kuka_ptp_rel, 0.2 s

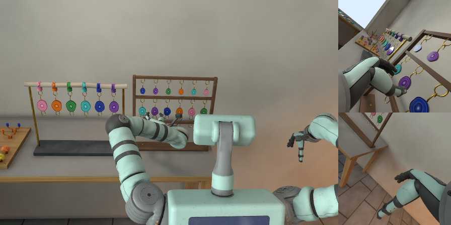R joints 80 147 -38 132 143 -68 43, 386 -359 1023, 0 0 -100, 100 0 0, 81, tips 13 -10 103, 18 89 104, 3 90 105. L joints 130 52 -108 106 79 -136 -102, 685 179 1021, 100 0 0, 0 -100 0, 44, tips 13 -11 105, 18 -67 105, 3 -67 106. Torso joints 96. Base. Camera -585 250 1707, 88 -10 -47, -8 -100 6

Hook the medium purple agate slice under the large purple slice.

R: PTP_REL {A1 0.06, A2 0.02, A3 -0.09, A4 0.00, A5 0.01, A6 0.01, A7 -0.06}
L: PTP_REL {A1 -0.54, A2 -1.42, A3 0.43, A4 -2.90, A5 -1.67, A6 2.13, A7 -2.27}
L: GRIP(43.9)
